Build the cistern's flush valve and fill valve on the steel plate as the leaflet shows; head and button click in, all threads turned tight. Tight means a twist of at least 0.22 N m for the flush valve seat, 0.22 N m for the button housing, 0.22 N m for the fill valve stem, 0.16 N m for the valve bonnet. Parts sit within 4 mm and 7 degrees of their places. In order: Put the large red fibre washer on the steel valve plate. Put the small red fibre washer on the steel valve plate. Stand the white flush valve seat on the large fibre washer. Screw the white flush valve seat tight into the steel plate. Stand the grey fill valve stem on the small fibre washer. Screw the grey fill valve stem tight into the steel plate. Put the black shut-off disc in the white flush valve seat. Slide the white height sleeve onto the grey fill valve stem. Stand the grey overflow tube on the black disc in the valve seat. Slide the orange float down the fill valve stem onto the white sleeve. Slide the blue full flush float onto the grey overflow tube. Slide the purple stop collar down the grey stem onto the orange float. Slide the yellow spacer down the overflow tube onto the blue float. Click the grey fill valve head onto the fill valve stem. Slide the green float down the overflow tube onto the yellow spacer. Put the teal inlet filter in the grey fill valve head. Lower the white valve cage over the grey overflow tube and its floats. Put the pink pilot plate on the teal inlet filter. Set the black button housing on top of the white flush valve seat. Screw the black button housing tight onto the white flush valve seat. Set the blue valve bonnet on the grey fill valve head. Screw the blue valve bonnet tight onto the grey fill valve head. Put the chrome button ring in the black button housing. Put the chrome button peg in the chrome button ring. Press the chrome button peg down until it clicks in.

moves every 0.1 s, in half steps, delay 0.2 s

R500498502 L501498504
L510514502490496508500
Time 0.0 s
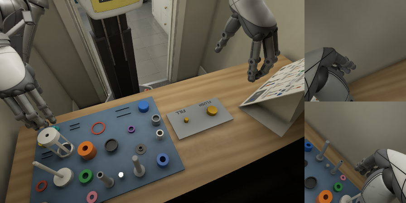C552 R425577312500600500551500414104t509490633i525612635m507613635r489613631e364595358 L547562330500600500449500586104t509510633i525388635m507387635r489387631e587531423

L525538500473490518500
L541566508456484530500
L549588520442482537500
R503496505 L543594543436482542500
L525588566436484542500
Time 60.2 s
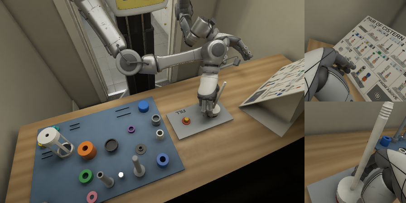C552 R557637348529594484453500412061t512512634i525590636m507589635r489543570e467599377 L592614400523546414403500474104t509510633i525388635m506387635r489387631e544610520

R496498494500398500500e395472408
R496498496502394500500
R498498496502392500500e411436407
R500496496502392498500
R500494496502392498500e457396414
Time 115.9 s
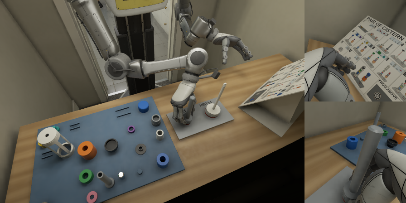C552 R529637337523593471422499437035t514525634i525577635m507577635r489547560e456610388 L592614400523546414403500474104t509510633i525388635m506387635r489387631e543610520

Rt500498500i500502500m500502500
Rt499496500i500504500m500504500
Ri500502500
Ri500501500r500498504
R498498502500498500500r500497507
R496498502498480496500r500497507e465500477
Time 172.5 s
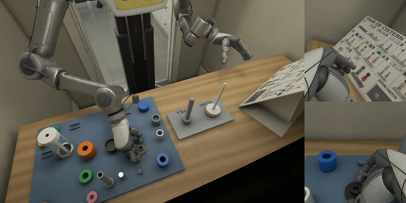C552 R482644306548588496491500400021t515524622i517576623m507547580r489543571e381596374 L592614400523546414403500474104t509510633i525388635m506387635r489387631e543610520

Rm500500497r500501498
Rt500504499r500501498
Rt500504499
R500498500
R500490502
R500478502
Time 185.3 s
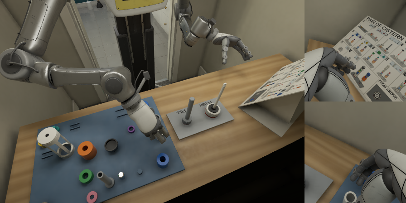C552 R500627318530594516546500411042t514522634i526580635m507580635r489544572e387581356 L592614400523546414403500474104t509510633i525388635m506387635r489387631e543610520

R500528502
R500526502
R500514502500500500500
hold
hold
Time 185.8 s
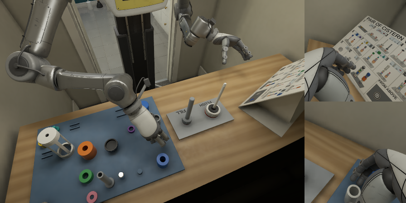C552 R500635318531594515546499411042t514522634i526580635m507580635r489544572e388586359 L592614400523546414403500474104t509510633i525388635m506387635r489387631e543610520

Rt500502500i500498500m500498500
Rt501505500i500495500m500495500
Ri500495500
Rt501504500i500495500m500495500
Rt501504500i500495500m500495500
Ri500495500m500495500
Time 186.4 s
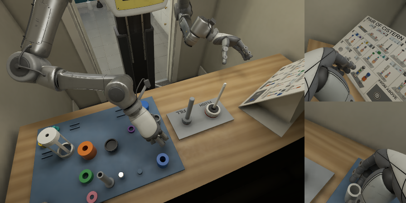C552 R500635318531594515546500411033t515526634i526575635m507575635r489544572e388586359 L592614400523546414403500474104t509510633i525388635m506387635r489387631e543610520

Rt501504500i500495500m500495500
Rt501504500i500495500m500495500
Rt500499500i500494500m500499500
Ri500494500m500501500
Rt501505499i499499499m500497499r500500499
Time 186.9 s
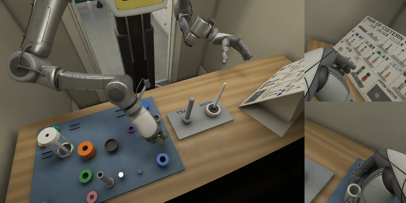C552 R500635318531594515546500411023t515530634i526568636m507569636r489544572e388586359 L592614400523546414403500474104t509510633i525388635m506387635r489387631e543610520

Rt501512497i499499498m500495498r500500497
R500496502t501510498i499500499
R500482502t501509498i500497499r500500497
R502464504t501508498r500500497
R514440513t501508498i499496499r500500497
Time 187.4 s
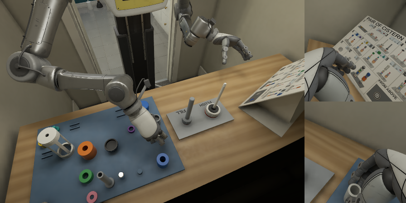C552 R500635318531594515546500411021t515531634i525567635m507569635r489544569e388586359 L592614400523546414403500474104t509510633i525388635m506387635r489387631e543610520

R527420523t501509498i499496499m499495498r500500497e517472471
R545406534t501509498r500500497e533468461
R554400542500498502500t501510498i499495499m500494498r500501497
R558394542t501512498r500501497
R557390538500496500500t501512498
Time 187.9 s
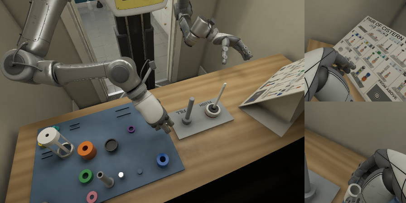C552 R507617323531594515546499411021t515531634i525567635m506569635r489544564e390580353 L592614400523546414403500474104t509510633i525388635m506387635r489387631e543610520

R559396536t501512497r500501498
R559410538t501511497m499493498e576462459
R559434536502502502500t500511497r500501499e575470467
R553460532t500511497r500501499e569484479
R537494523500502500500t500511497e544504496
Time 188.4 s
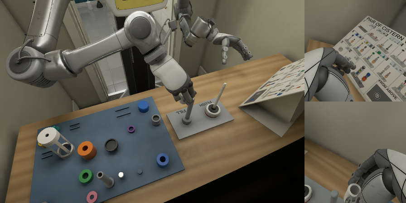C552 R522592333531594515547499412021t515531634i525567636m507569636r489545561e407573343 L592614400523546414403500474104t509510633i525388635m506387635r489387631e543610520

R518518513t500511497
R504520506t500511497
Rt500511497
Rt500511497
Rt500511497
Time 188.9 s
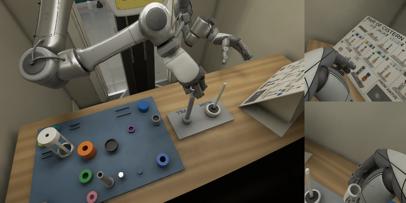C552 R529592337530594515546500411021t515531634i525567636m506569636r489546560e417573341 L592614400523546414403500474104t509510633i525388635m506387635r489387631e543610520

Rt500511497
Rt500511497
R496498500t500511497
Rt500511497
Rt499511497
Rt499511497
Rt499511497
Rt499511497
R500500502498500502500t499511497
R502500502496500504500t499511497
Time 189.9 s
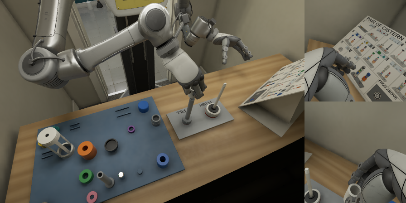C552 R528592336530594515546500411021t515531634i525567636m506569636r489546560e416573341 L592614400523546414403500474104t509510633i525388635m506387635r489387631e543610520

R504502502496500504500t499511497
R504502502496500506500t499511497
R502506500496500506500t499511497
R500510500t499511497
R500514502498500500500t499511497m500493497
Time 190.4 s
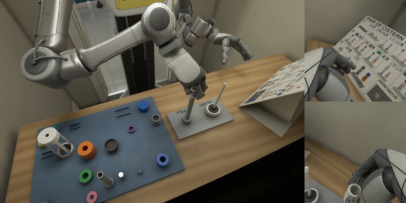C552 R529593336527596512546499411021t515531634i525567636m506569636r489546560e419572341 L592614400523546414403500474104t509510633i525388635m506387635r489387631e543610520

R500514504t498511497
R498510502t498511497
R498506502t498511497
Rt498511497
Rt498511497
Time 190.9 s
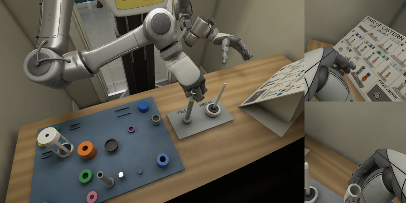C552 R529597336526596511546498411021t515531634i525567636m507568635r489546560e419574342 L592614400523546414403500474104t509510633i525388635m506387635r489387631e543610520

Rt498511497
R498510502t498511497
R498532502t498511497
R498554502t498511497
R498572502t498511497e489532520
R498580502t498511497
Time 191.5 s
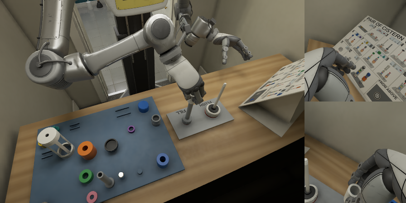C552 R529603336526596511546498411021t515531634i525567635m507568635r489546560e418577344 L592614400523546414403500474104t509510633i525388635m506387635r489387631e543610520

R498582502t498511497
R498574502t498511497
R498562502t497511497
R498548502t497511497
R498536502t497511497e498510510
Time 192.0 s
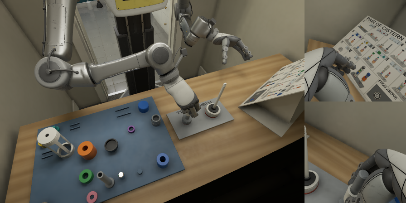C552 R529622336526596512546498411021t515531634i525567636m507568635r489546560e416586350 L592614400523546414403500474104t509510633i525388635m506387635r489387631e543610520

R498522502t497511497e498504504
Rt497511497
Rt497511497
Rt497511497
Rt497511497
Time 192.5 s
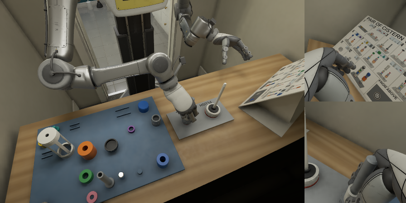C552 R529628336526596511546498411021t515531634i525567636m507569635r489546560e415588352 L592614400523546414403500474104t509510633i525388635m506387635r489387631e543610520

Rt498506499i500498499m500497499
Rt500501500i500499500m500499500
Rt500499500i500501500m500501500
hold
R500500502t500499500i500501500m500501500
Rt500499500i500501500m500501500
Rt499495500i500505500m500505500r500500501
Rt499495500i500508500m500507500r500498505
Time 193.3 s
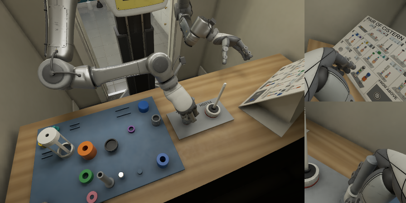C552 R529628336526596511546498411024t515529634i525568636m507571636r489546560e415588352 L592614400523546414403500474104t509510633i525388635m506387635r489387631e543610520

Rt499497500m500505500r500499506
Rr500499506
Rt500501500r500499506
Rm500499500
R494484500r500499503
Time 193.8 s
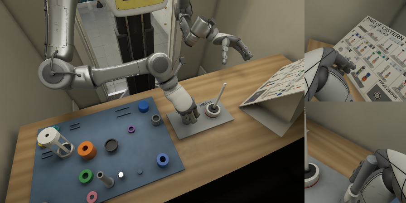C552 R529628336526596511546498411036t514525634i526576636m507577636r489544568e415588352 L592614400523546414403500474104t509510633i525388635m506387635r489387631e543610520

R488460496
R482434493r500500501
R476420493
R474410491e483450467
R474408491e485444465
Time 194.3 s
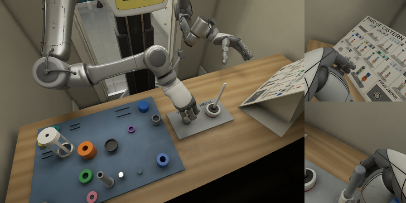C552 R526617335527596511546498411035t514525634i526576636m507576636r489544571e413583348 L592614400523546414403500474104t509510633i525388635m506387635r489387631e543610520

R471414485500500502500e481444469
R459424476500500504500e473442473
R441446460498500508500
R420476437496500510500
R407502422496500512500
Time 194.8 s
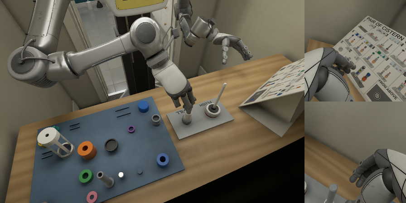C552 R517597329524596510545498411035t514525634i526576636m507576636r489544571e405570341 L592614400523546414403500474104t509510633i525388635m506387635r489387631e543610520

R401512416496500512500
R403512418496500510500e421458513
R401512418496500512500
R403512418494500512500
R403512418494500512500
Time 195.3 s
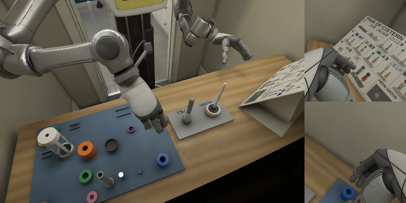C552 R492600308515599507546499411035t514525634i526576636m507576636r489544571e385559344 L592614400523546414403500474104t509510633i525388635m506387635r489387631e543610520

R403514418494500512500
R405512420494500512500
R413512427494500512500e468468511
R422510435496502510500
R438514448496502508500
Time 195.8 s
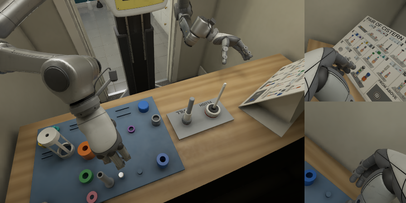C552 R467604287504600502546500411035t514525634i526576636m507576636r489544571e373551348 L592614400523546414403500474104t509510633i525388635m506387635r489387631e543610520

R455520462496500506500
R473520479
R488510492
hold
hold
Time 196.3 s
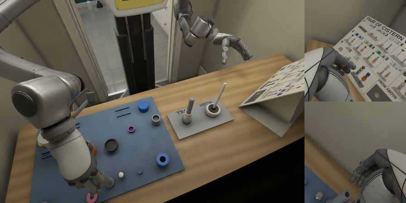C552 R456608277500600500546500411035t514525634i526576636m507576636r489544571e371550350 L592614400523546414403500474104t509510633i525388635m506387635r489387631e543610520

R502498504
hold
hold
R504498504
hold
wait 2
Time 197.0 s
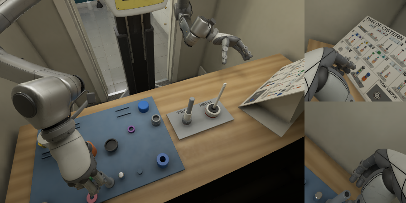C552 R457608278500600500546500411035t514525634i526576636m507576636r489544571e371550350 L592614400523546414403500474104t509510633i525388635m506387635r489387631e543610520

R502514502t500501500i500499500
R504532502500502500500
R504544502
R502544502
R502540502
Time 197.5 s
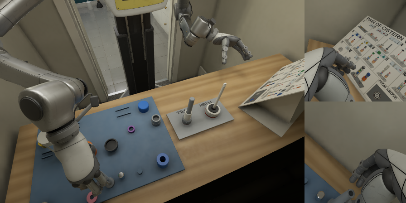C552 R457612278500600500545500411033t515526634i525576636m507576636r489544571e372552350 L592614400523546414403500474104t509510633i525388635m506387635r489387631e543610520

R500532504
R500516502
hold
R502498502
hold
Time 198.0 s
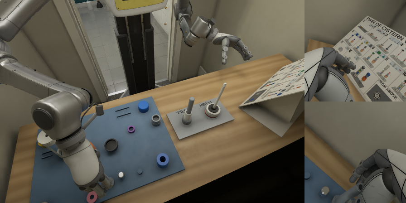C552 R457621278500600500545500411033t515526634i525576636m507576636r489544571e373558351 L592614400523546414403500474104t509510633i525388635m506387635r489387631e543610520

Rt500502500i500497500m500497500
Rt501505500i500494500m500494500
Ri500494500m500494500
Rt501505500i500494500m500494500
Rt501504500i500494500m500494500
Rt501504500i500494499m500494499
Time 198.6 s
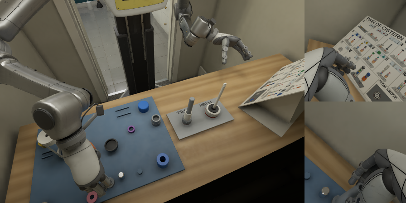C552 R457621278500600500545500411021t515531634i526569636m507569636r489544571e373558351 L592614400523546414403500474104t509510633i525388635m506387635r489387631e543610520

Rt501504500i500494499m500494499
Rt500499500i500494500m500499500
Rt500499500
Ri500495500
Rt500502499i500497499m500498499
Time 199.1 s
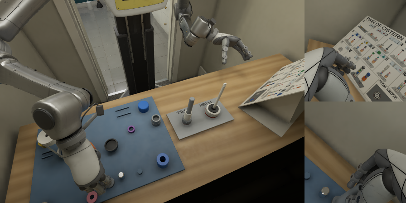C552 R457621278500600500545500411014t516533635i526560636m507565636r489544571e373558351 L592614400523546414403500474104t509510633i525388635m506387635r489387631e543610520

Rt501511497i499496498m500495497r500500499
Rt501515496i498495498m500493497r500500497
Rt501516496i498494498m500492497
R500496502t501515496r500500497
R500484502t501515496i499493497m499490496r500500497
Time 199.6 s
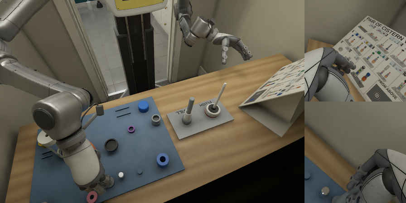C552 R457621278500600500545500411009t516536634i525558635m507564635r489544569e373558351 L592614400523546414403500474104t509510633i525388635m506387635r489387631e543610520

R500468502t501515496r500500497
R502456504t501515495r500500497
R506450506t501515495r500501497
R524442513500498502500t501515495i498496498r500501497e507468484
R547440524500496502500t500514495r500501497e519472479
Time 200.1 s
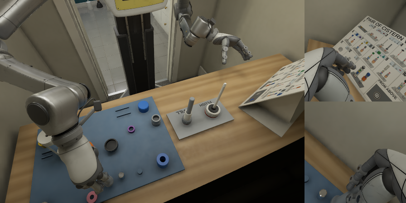C552 R458613278500600500545500411007t516536634i526556634m506564636r489544564e372554350 L592614400523546414403500474104t509510633i525388635m506387635r489387631e543610520

R579440537500494500500t500515495i499495498m500489495e537484471
R598448550502492500500t500514495r500501498e551498468
R608456554500492500500t500516495i499494498m500488495e563502464
R610462556500492500500t500519493i498493497m499487494r500502499
R612470558500492500500t501521492m499486493
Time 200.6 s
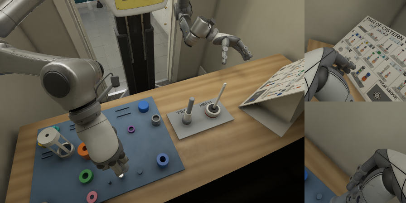C552 R477600287500600500550500413007t516536634i526556634m507564636r489546561e382551343 L592614400523546414403500474104t509510633i525388635m506387635r489387631e543610520

R612476560502490500500t501521492
R614484560500490500500t500521493
R614490560500492500500t500520493e595512476
R612494564500494500500t500521493e599512480
R610490568500496500500t500521493e601510486
